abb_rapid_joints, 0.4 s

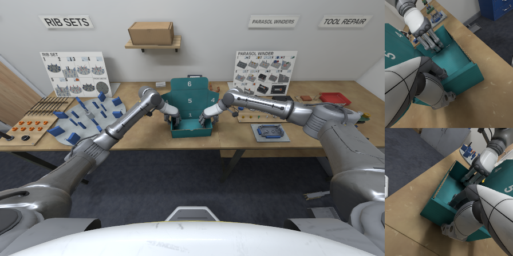R joints 59 45 -68 94 96 -52 -43, 622 -97 25, 0 1 -100, -3 100 1, 24, tips 16 35 133, 25 74 135, 7 76 135, -11 77 131. L joints 39 31 -34 95 68 -82 -37, 628 120 27, -1 8 -100, -11 99 8, 4, tips 17 -42 133, 25 -61 134, 6 -63 133, -11 -64 130. Torso joints 695. Base. Head 0 52. Camera 130 0 622, 62 0 -79, 0 -100 0
T_ROB_R: MoveAbsJ [58.7,45.4,-68.0,94.1,96.4,-52.4,-42.9], vmax, fine, tool0;
T_ROB_R: g_MoveTo 24.3;
T_ROB_R: Set_thumb [16.1,34.7,132.8];
T_ROB_R: Set_index [24.6,74.2,134.8];
T_ROB_R: Set_middle [6.7,76.2,134.8];
T_ROB_R: Set_ring [-11.0,77.0,131.3];
T_ROB_L: MoveAbsJ [39.2,30.6,-34.0,95.3,68.2,-81.6,-36.6], vmax, fine, tool0;
T_ROB_L: g_MoveTo 3.6;
T_ROB_L: Set_thumb [17.3,-42.3,132.8];
T_ROB_L: Set_index [24.7,-61.3,133.7];
T_ROB_L: Set_middle [6.0,-62.9,132.9];
T_ROB_L: Set_ring [-10.8,-63.6,130.4];
Set_torso [695.2];
Set_base [0.0,0.0,0.0];
Set_head [0.0,51.6];

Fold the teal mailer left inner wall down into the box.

T_ROB_R: MoveAbsJ [51.4,46.3,-58.4,89.3,111.7,-51.2,-61.0], vmax, fine, tool0;
T_ROB_R: g_MoveTo 3.2;
T_ROB_R: Set_thumb [16.4,45.3,130.4];
T_ROB_R: Set_index [24.4,66.1,133.7];
T_ROB_R: Set_middle [6.7,72.8,134.0];
T_ROB_R: Set_ring [-11.0,73.8,131.2];
T_ROB_L: MoveAbsJ [39.1,30.4,-34.3,94.7,67.9,-81.3,-36.8], vmax, fine, tool0;
T_ROB_L: g_MoveTo 0.4;
T_ROB_L: Set_thumb [21.3,-72.4,117.8];
T_ROB_L: Set_index [22.3,-46.5,127.7];
T_ROB_L: Set_middle [5.9,-58.2,131.0];
T_ROB_L: Set_ring [-10.8,-61.7,129.9];
Set_base [0.0,0.1,0.0];
